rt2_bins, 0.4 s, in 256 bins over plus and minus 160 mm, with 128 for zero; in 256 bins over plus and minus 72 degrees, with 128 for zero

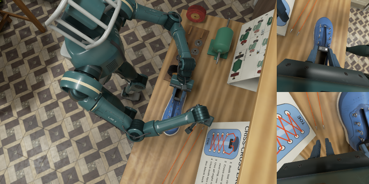R 593 -133 137, 12 15 -98, -98 20 -9, 17. L 454 -51 124, -1 -55 -84, -100 4 -1, 34. Base. Camera 471 -415 1252, -19 28 -94, 94 32 -10

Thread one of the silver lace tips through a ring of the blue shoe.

0 132 135 79 118 136 124 216 108 126 128 128 129 131 255 128 128 128
